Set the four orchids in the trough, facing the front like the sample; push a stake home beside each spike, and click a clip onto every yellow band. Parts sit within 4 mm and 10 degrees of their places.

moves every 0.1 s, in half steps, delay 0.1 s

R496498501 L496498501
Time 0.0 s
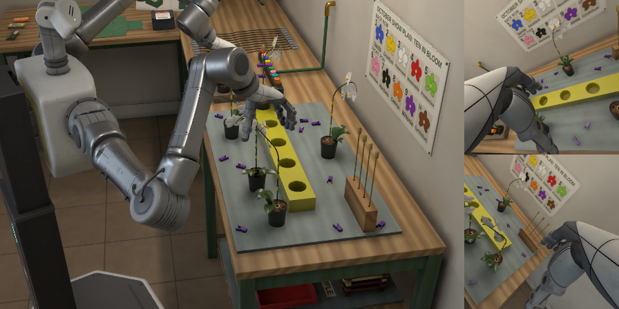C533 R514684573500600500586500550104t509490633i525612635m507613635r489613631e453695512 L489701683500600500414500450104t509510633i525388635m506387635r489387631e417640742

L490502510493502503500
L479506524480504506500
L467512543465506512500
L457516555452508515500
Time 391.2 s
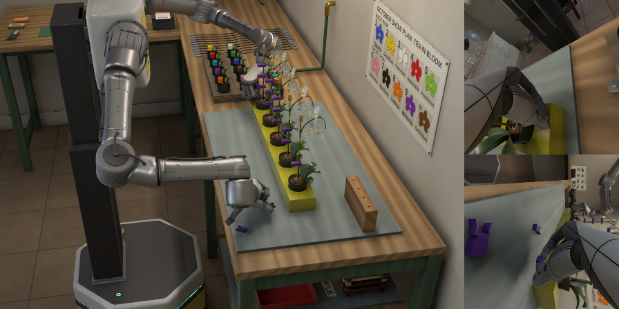C533 R521774617567571521469501595000t519543622i519566623m507547573r489544565e415708577 L513773779514598485578499563000t519454620i520445621m507451567r489453560e461702849

R526394551494514500500t502514494i502488495m500500497r500501497 Lt503473487
R529390554499514498500t502514494m500500497e521434478 Lt503473487
R532396551505512497500t502515493i503486493m500501498r500501498e524442483 Lt503473487
R535410545508510498500t502518491i503483491r500502499 Lt503473487
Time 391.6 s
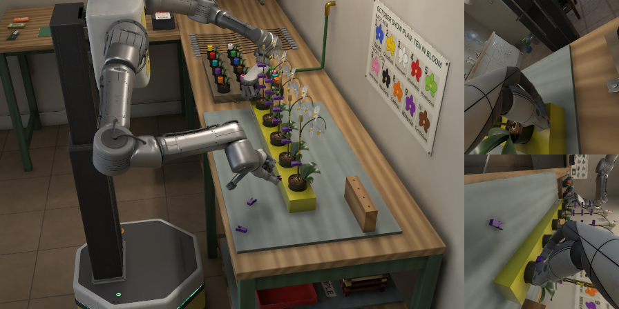C533 R527753626569571512479504598000t519544622i519567624m507547569r489545561e419693572 L513773779514598485578499563000t519454620i520445621m507451567r489453560e461702849

R536432536506506498500t503520490i503480490m500501499 Lt503473487
R534458526504504499500t502520490i502481490m500501499 Lt503473487
R527478516502502499500t502517491i502484492 Lt503473487
Rt502512495i502489496r500500499 Lt503473487
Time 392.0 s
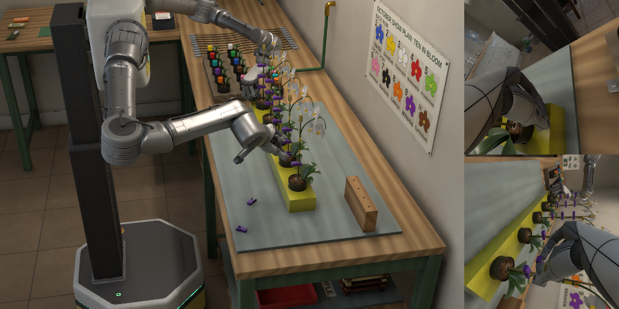C533 R534740633570571511484501599000t519544622i518567623m507549567r489547560e426689572 L513773779514598485578499563000t519454620i520445621m507451567r489453560e461702849

Rt502512495i502489496 Lt503473487
Rt502512495 Lt503473487
Ri501488495 Lt503473487
Lt503473487
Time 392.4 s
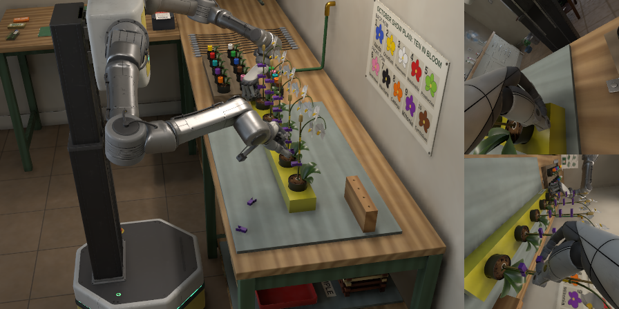C533 R535740633570571511484500599000t519544622i519567624m507549567r489547559e426690572 L513773779514598485578499563000t519454620i520445621m507451567r489453560e461702849

Lt503473487
R499500504 Lt503473487
Lt503473487
Lt503473487
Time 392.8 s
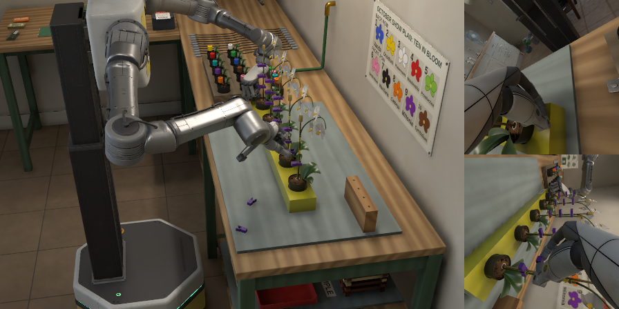C533 R535740633570571511484500599000t519544622i518567624m507549567r489547559e426690572 L513773779514598485578499563000t519454620i520445621m507451567r489453560e461702849

Lt503473487
Lt503473487
R500500500 Lt503473487
R509500496502492501500 Lt503473487
R520498490504484501500 Lt503473487
R528496495504484501500 Lt503473486
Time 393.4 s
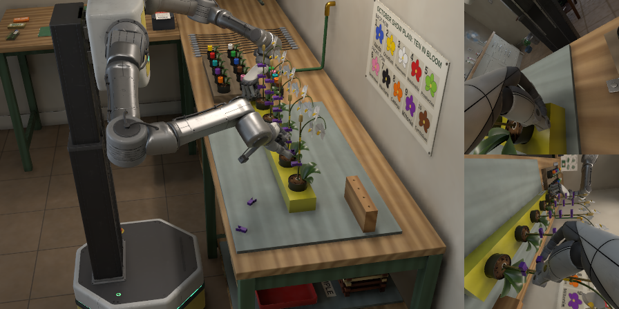C533 R536740632569571515480499598000t519544622i518567624m507549567r489547559e427691572 L513773779514598485578499563000t519454620i520445621m507451567r489453560e461702849

R530498502 Lt503473487
R527498507 Lt503473487
R523500508 Lt503473487
R520502507 Lt503473487
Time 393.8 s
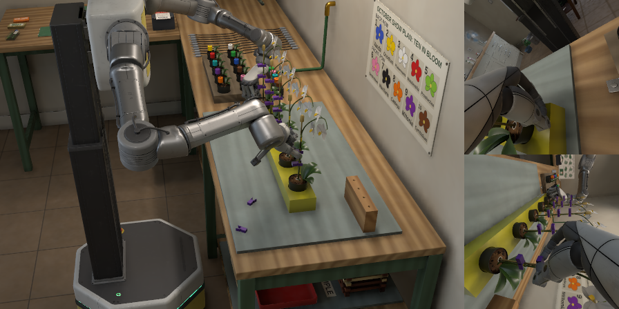C533 R542740632568571520475498597000t519544622i518567624m507549567r489547559e433696575 L513773779514598485578499563000t519454620i520445621m507451567r489453560e461702849

R522502506t502514493i502487494r500500501 Lt503473487
R516502504t502516493i503484493 Lt503473487
Rt503518492i504481491 Lt503473486
R496502501t503520490i504478489 Lt503473486
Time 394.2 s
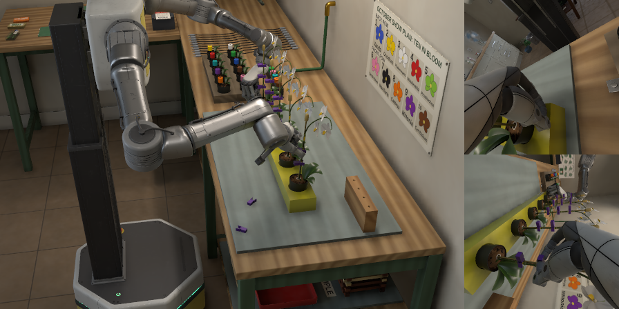C533 R544740633568571520475497597000t519545621i518568623m507549567r489547560e436697576 L513773779514598485578499563000t519454620i520445621m507451567r489453560e461702849

R483502498t503523489i504476488e483488492 Lt503473487
R474502497t504525487i503473485 Lt503473487
R470500496t504525486 Lt503473487
R479498497t504525487i504476487 Lt503473487
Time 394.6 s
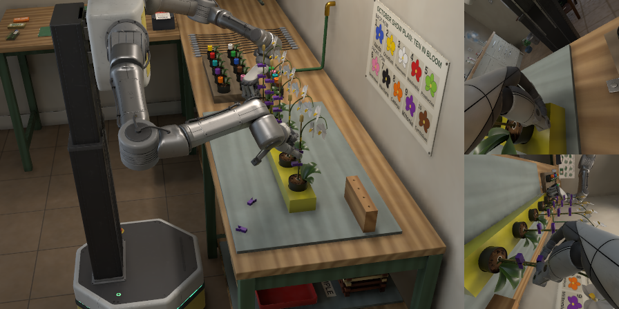C533 R540740632568571519475498597000t519544621i518566623m507549567r489547560e432695574 L513773779514598485578499563000t519454620i520445621m507451567r489453560e461702849

Rt503520490i503482491r500500499 Lt503473487
Rt503518492i503484493 Lt503473487
Rt504520490i504481491 Lt503473487
Rt504520490 Lt503473487
Rt503515493i502486493m500500499r500501500 Lt503473487
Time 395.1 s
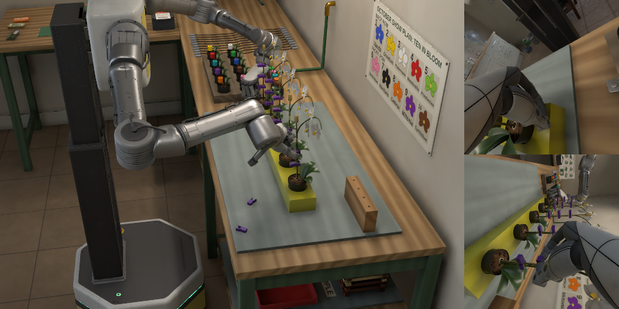C533 R539740632568571519475498597000t519544622i519567624m507549567r489547559e431694574 L513773779514598485578499563000t519454620i520445621m507451567r489453560e461702849

Rt501508497i499492497 Lt503473487
Rt500501500i498499500m500500501r500499500 Lt503473487
Rt500499500i500500499m500500501r500499500 Lt503473487
Ri500500499 Lt503473487
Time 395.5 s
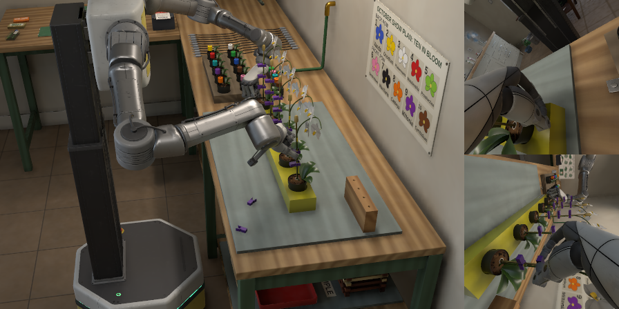C533 R539740632568571519475498597000t518543622i519569625m507549567r489547559e431694574 L513773779514598485578499563000t519454620i520445621m507451567r489453560e461702849

Rt500499499i500500499 Lt503473487
R499498502 Lt503473487
Rt499496500i500504500 Lt503473487
Rt498488500i499507499m500499505r500498505 Lt503473487
Rm500499506 Lt503473487
Rt499492501i499502500m500500506r500499506 Lt503473487
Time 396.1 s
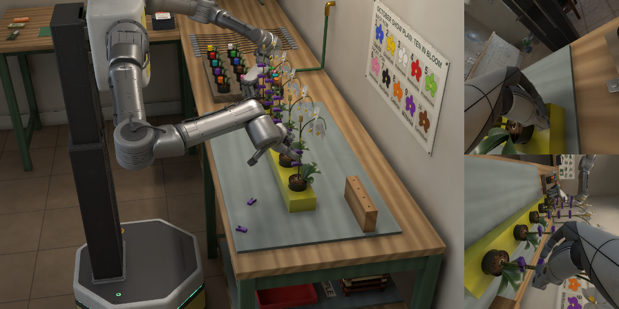C533 R539740632568571519475498597010t517535622i519574624m507548570r489545562e431694574 L513773779514598485578499563000t519454620i520445621m507451567r489453560e461702849

R490496501i499498501m500500507r500499506 Lt503473487
R473490499i500496500m500500506r500499506 Lt503473487
R451492494502496499500m500499505r500499505 Lt503473487
R434504493504484499500 Lt503473487
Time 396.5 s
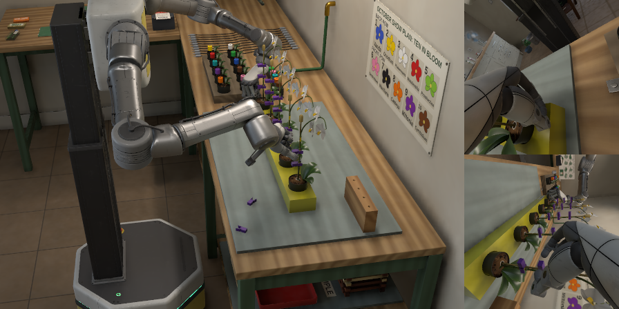C533 R537739631568571519475498597014t516530622i518574624m507548578r489544569e429693573 L513773779514598485578499563000t519454620i520445621m507451567r489453560e461702849

R425530491508470498500i500499500 Lt503473487
R423562491508458498500e469554515 Lt503473487
R424590493506452498500e489556520 Lt503473487
R433606497498446499500e511550520 Lt503473487
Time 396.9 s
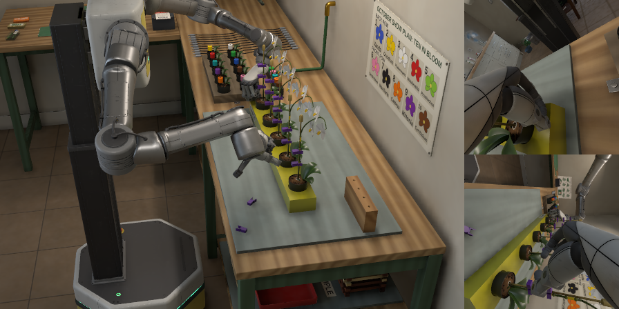C533 R522745630564568534458494590013t516530622i518572623m507547580r489543571e419699574 L513773779514598485578499563000t519454620i520445621m507451567r489453560e461702849

R444610498491446498500e528546521 Lt503473487
R458608497489450499500e539540521 Lt503473487
R470594496490460501500 Lt503473486
R483572498492474502500 Lt503473487
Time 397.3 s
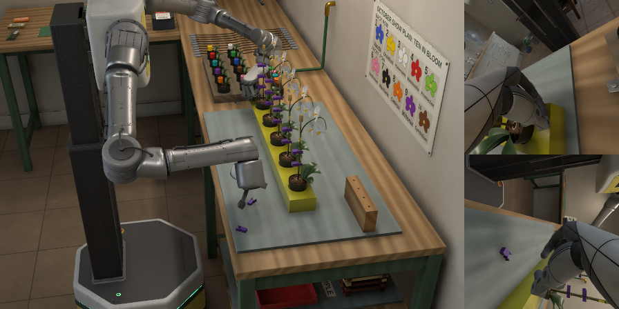C533 R509767629550568554428498569013t516530622i518572624m507547580r489543571e422709578 L513773779514598485578499563000t519454620i520445621m507451567r489453560e461702849

R492544500494486502500 Lt503473487
R497520503 Lt503473487
Lt503473487
Lt503473487
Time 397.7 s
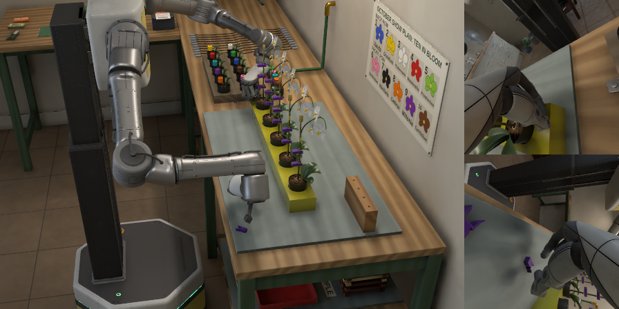C533 R506778629542570557419500559013t516530622i518572624m507547580r489543571e426714581 L513773779514598485578499563000t519454620i520445621m507451567r489453560e461702849

Lt503473487
Lt503473487
Lt503473487
R499506502500498500500 Lt503473487
R501516502500494500500 Lt503473487
R501524502500494500500 Lt503473487
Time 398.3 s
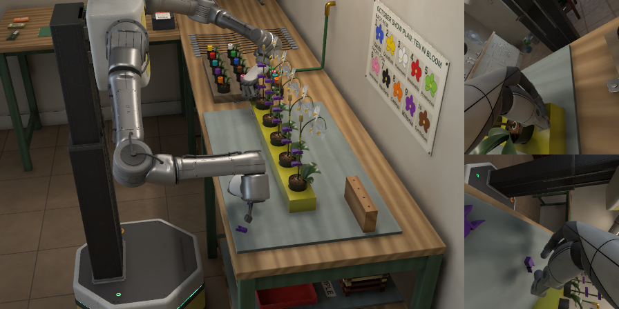C533 R506779629541571557419500559013t516530622i518572624m507547580r489543571e427715582 L513773779514598485578499563000t519454620i520445621m507451567r489453560e461702849

R501526502500496500500 Lt503473487
R498520501500498500500 Lt503473487
R498512501 Lt503473487
Lt503473487
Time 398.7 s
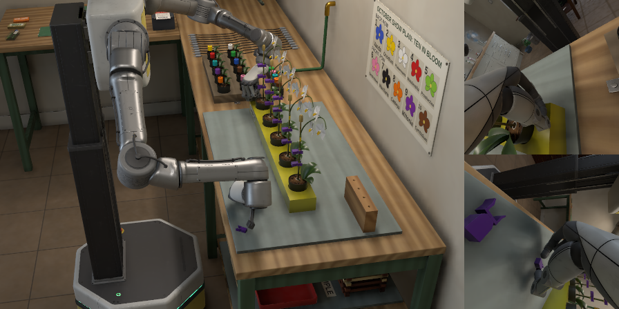C533 R506784629540570559417500556013t516530622i518572624m507547580r489543571e429717583 L513773779514598485578499563000t519454620i520445621m507451567r489453560e461702849

Lt503473487
R501502502 Lt503473487
Lt503473487
Rt500502500i500499501 Lt503473487
Rt501505500i501496501 Lt503473487
Lt503473487
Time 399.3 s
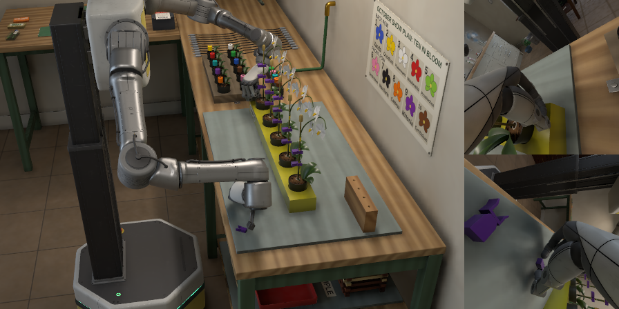C533 R506784629540570559417500556013t516530623i518572623m507547580r489543571e429717583 L513773779514598485578499563000t519454620i520445621m507451567r489453560e461702849

Rt501506500i501495500 Lt503473487
Rt501505500i501494500 Lt503473487
Rt501505500 Lt503473487
Rt501506500 Lt503473487
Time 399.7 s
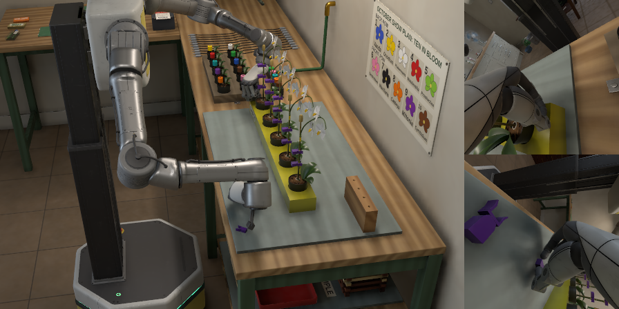C533 R506784629539570559417499556006t517536623i518570624m507547580r489543571e429717583 L513773779514598485578499563000t519454620i520445621m507451567r489453560e461702849

Rt501506500i501493499 Lt503473487
Rt501506500 Lt503473487
Rt501506500i501493499 Lt503473487
Rt500502500i500498499 Lt503473487
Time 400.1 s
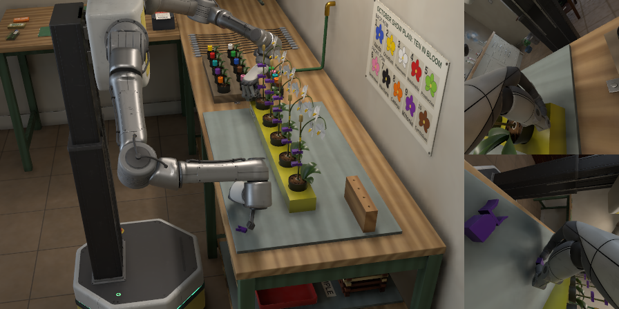C533 R506784628540570559417500556000t518541623i518568625m507547580r489543571e429717583 L513773779514598485578499563000t519454620i520445621m507451567r489453560e461702849

Rt501510496i502489495m500500499r500500499 Lt503473487
Rt502521490i504479488m500500497r500500497 Lt503473487
Rt504529484i506472482m500500496 Lt503473487
R497502503t503528485i505474484r500500497 Lt503473487
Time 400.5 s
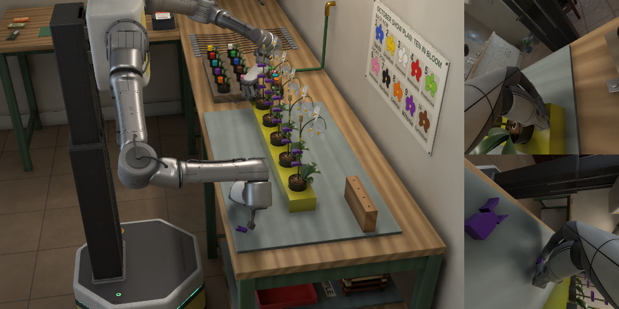C533 R507784629540570559417500556000t518542622i520565623m507547577r489543569e429717583 L513773779514598485578499563000t519454620i520445621m507451567r489453560e461702849

R496490501t503528485m500500497r500500497 Lt503473487
R498472501t504528485m500500497r500500497 Lt503473487
R505446505498510499500t503526486i504476486m500500497r500500497 Lt503473487
R513428509493522496500t502521490i503481491m500500497r500501497e472456472 Lt503473487
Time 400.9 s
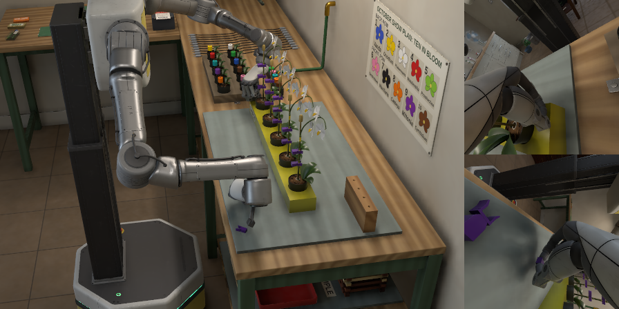C533 R507780628540571558418500557000t518542622i519565623m507547574r489543566e428716582 L513773779514598485578499563000t519454620i520445621m507451567r489453560e461702849

R524408514488532493500t502516493i502486494m500500497r500501497 Lt503473487
R536394519483540490500t502517492i501484493m500500497r500501497 Lt503473487
R545388521485546491500t502520490i501482490m500500497r500501497 Lt503473487
R549386520494550493500t503523489i504479489m500501498 Lt503473487
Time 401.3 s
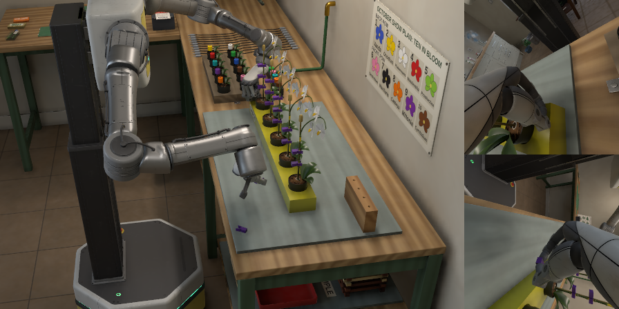C533 R513761630556573539434511575000t518542622i518565623m507547570r489544562e422705576 L513773779514598485578499563000t519454620i520445621m507451567r489453560e461702849

R553388513505552497500t504526487i505477487m500501498r500501499e493448483 Lt503473487
R556392508514552498500t504528485i506475485m500502499r500502499 Lt503473487
R558404507518546499500t504528484m500501499 Lt503473487
R555420506518540499500t504528484 Lt503473487
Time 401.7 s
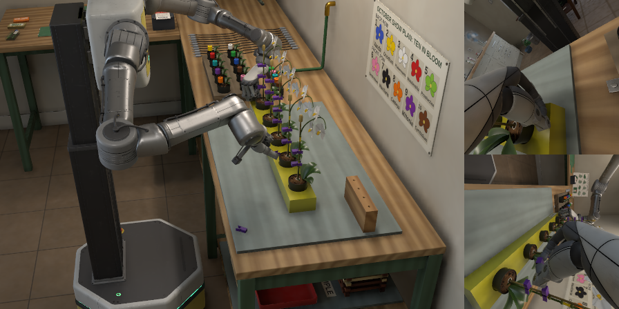C533 R525739632567572518466508594000t518542622i519565623m507549568r489546560e421693572 L513773779514598485578499563000t519454620i520445621m507451567r489453560e461702849

R549446506513530501500t504528484 Lt503473487
R539470506508518500500t504528484 Lt503473487
R524488506504508499500t504528484 Lt503473487
Rt504526486i505476487 Lt503473487
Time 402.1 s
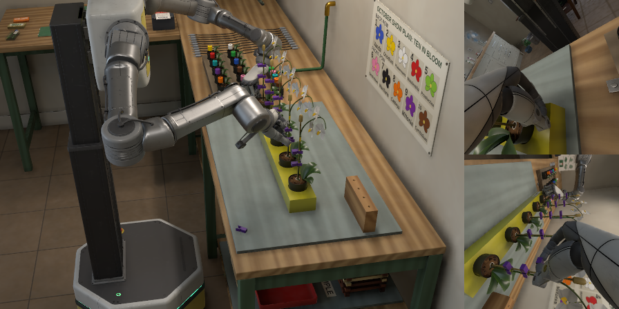C533 R535729632569571512484500599000t518542622i519565623m507549567r489547560e425690572 L513773779514598485578499563000t519454620i520445621m507451567r489453560e461702849

Rt503521489i504481490m500500499 Lt503473487
R499498502499500498500t502516493i502486494r500501499 Lt503473487
Rt502514494i502489496r500500499 Lt503473487
R501500502t502514494 Lt503473487
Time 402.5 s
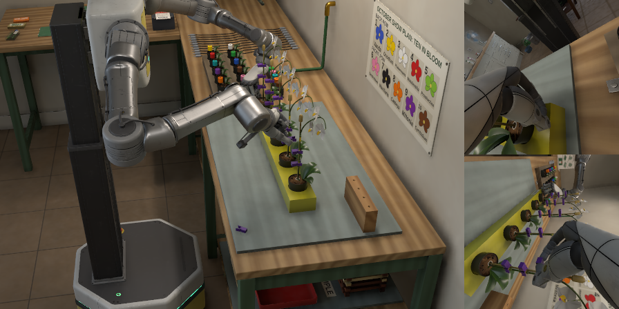C533 R535729633570571512484500599000t518542622i518565623m507549567r489547559e425690572 L513773779514598485578499563000t519454620i520445621m507451567r489453560e461702849

R511500501499494498500t502514494i502488495m500500501r500499501 Lt503473487
R523498500499488498500 Lt503473487
R530498502 Lt503473486
R529498507 Lt503473487
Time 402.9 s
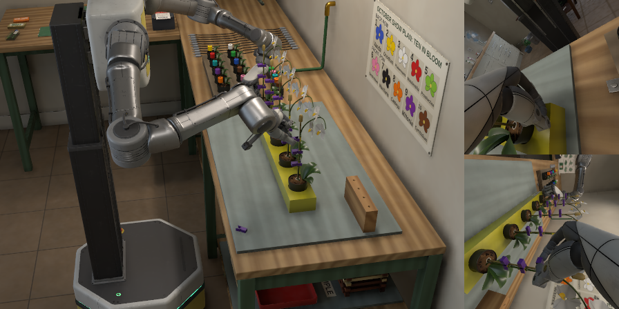C533 R539729632570570515479500598000t518542623i518566624m507549567r489547560e430692573 L513773779514598485578499563000t519454620i520445621m507451567r489453560e461702849

R525500508 Lt503473487
R522502506e526500505 Lt503473487
R522502506t502515493i502486494 Lt503473487
R522504506t502518491i503484492 Lt503473487
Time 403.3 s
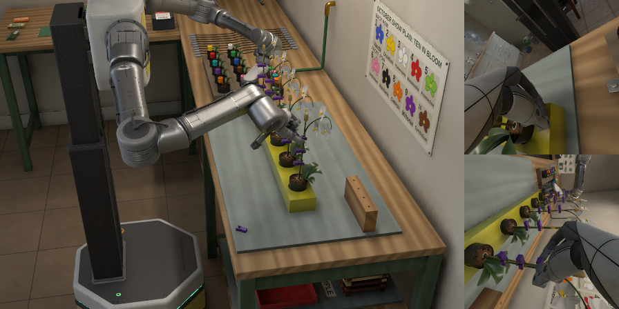C533 R544729634570570515479500598000t518542622i518566624m507549568r489547560e435692574 L513773779514598485578499563000t519454620i520445621m507451567r489453560e461702849

R520504505t503520490i504481491 Lt503473486
R513504503t503523489i504479489 Lt503473486
R498502501t503525488i503477488 Lt503473486
R479502497t504527487i500474485 Lt503473487
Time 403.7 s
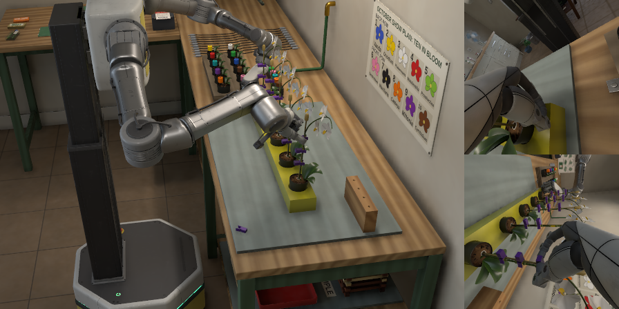C533 R545729634570570515479500598000t519543621i523566623m507549568r489547560e436693575 L513773779514598485578499563000t519454620i520445621m507451567r489453560e461702849

R468502496t504527486 Lt503473487
R464500495t504527486i505475486 Lt503473487
R475498498t504528485 Lt503473487
Rt504526486i505477487 Lt503473487
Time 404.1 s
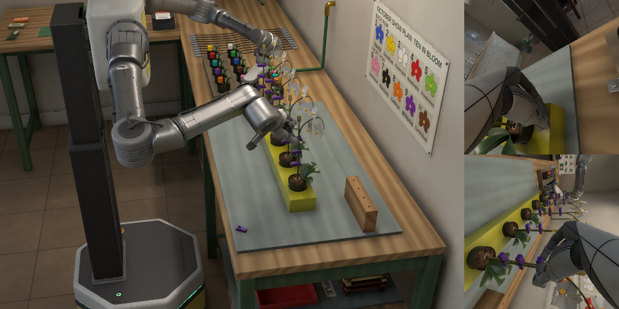C533 R539729632570570515479500598000t518542622i519565623m507549568r489547560e430692573 L513773779514598485578499563000t519454620i520445621m507451567r489453560e461702849

Rt504526486i505476487 Lt503473487
Rt504528485i505475486 Lt503473487
R497498503t504528485 Lt503473487
Rt504528485i505475485 Lt503473487
Rt502516493i502485493 Lt503473487
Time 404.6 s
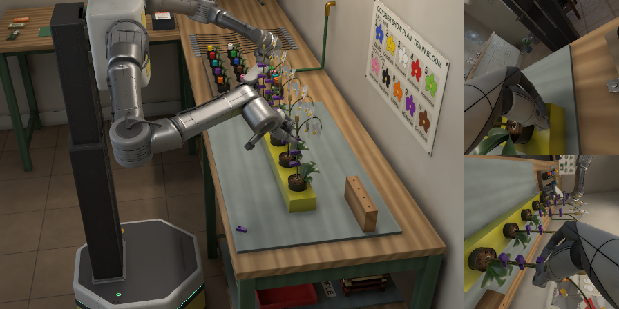C533 R539729632570570515479500598000t518543622i519565623m507549568r489547560e429692573 L513773779514598485578499563000t519454620i520445621m507451567r489453560e461702849

Rt500501499i500498499 Lt503473487
Rt500499500i499500500 Lt503473487
Ri500501500 Lt503473487
Rt500499500 Lt503473487
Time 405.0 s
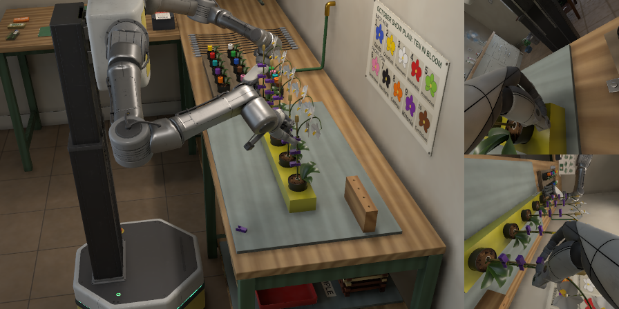C533 R539729632570570515479500598001t518541622i518566624m507549568r489547560e429692573 L513773779514598485578499563000t519454620i520445621m507451567r489453560e461702849

Ri500501500 Lt503473487
Rt500496499i500504499 Lt503473487
Rt498489500i499507499m500499505r500498505 Lt503473487
Rt498490500m500498508 Lt503473487
Rt499494500i500502500m500499509r500499506 Lt503473487
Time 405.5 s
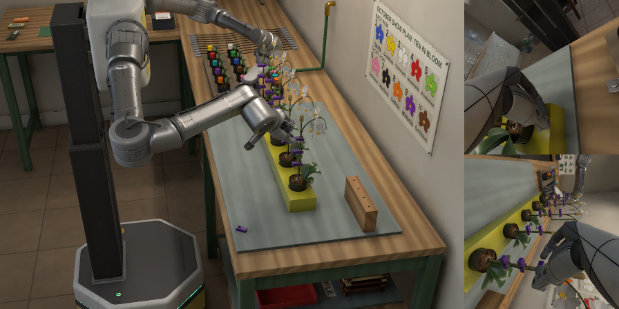C533 R539729632570570515479500598007t517536622i518571623m507548569r489546561e429692573 L513773779514598485578499563000t519454620i520445621m507451567r489453560e461702849

R490496501t500499500i500498500m500500507r500499506 Lt503473487
R475490498m500500505r500499506 Lt503473487
R456490491499506502500e456478489 Lt503473487
R442498482494516508500e440460485 Lt503473487
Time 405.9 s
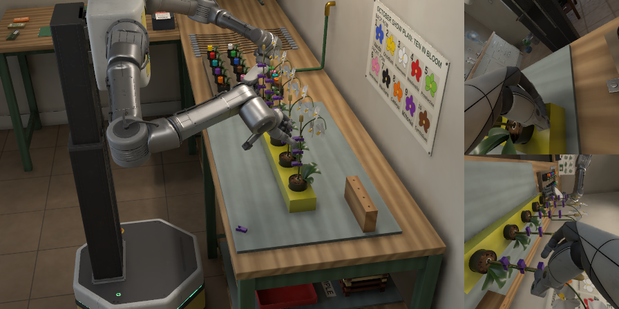C533 R536728632570570515479500598013t516530622i518572623m507547579r489544569e427691572 L513773779514598485578499563000t519454620i520445621m507451567r489453560e461702849

R432518470491526513500e430458487 Lt503473487
R432542456491538513500 Lt503473487
R439566442494546516500 Lt503473487
R450580437497548521500 Lt503473487
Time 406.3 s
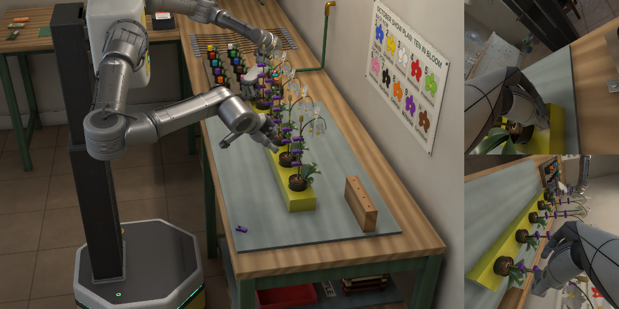C533 R521734623565576496501504600013t516530622i518572623m507547580r489544571e408684570 L513773779514598485578499563000t519454620i520445621m507451567r489453560e461702849

R460588434503548528500 Lt503473486
R472590433511544534500 Lt503473486
R478594431517534541500 Lt503473487
R481596428521524546500e537514500 Lt503473487
